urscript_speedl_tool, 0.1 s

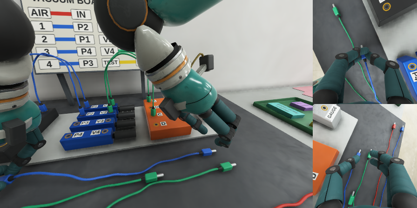R 112 160 173, 60 80 9, 53 -31 -79, 22, tips 0 -20 145, 12 19 146, -12 19 147. L -260 196 111, -39 92 -8, 26 20 94, 0, tips 0 8 143, 12 1 143, -12 -14 147. Base. Head 0 29. Camera 245, 0 48 88, 100 0 0

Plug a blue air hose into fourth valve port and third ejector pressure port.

speedl(in_tool([-0.027, -0.066, 0.075, -0.14, 0.31, 0.04]), a=5) # right
rq_move(210) # right
set_thumb([0.000, 0.000, 0.000]) # right
set_index([0.000, 0.000, 0.000]) # right
set_middle([0.000, 0.000, 0.000]) # right
speedl(in_tool([-0.012, 0.010, -0.043, -0.33, -0.59, -0.01]), a=5) # left
rq_move(255) # left
set_thumb([0.000, 0.000, 0.000]) # left
set_index([0.000, 0.000, 0.000]) # left
set_middle([0.000, 0.000, 0.000]) # left
set_base([0.000, 0.000, 0.00])
set_head([0.00, 0.00])
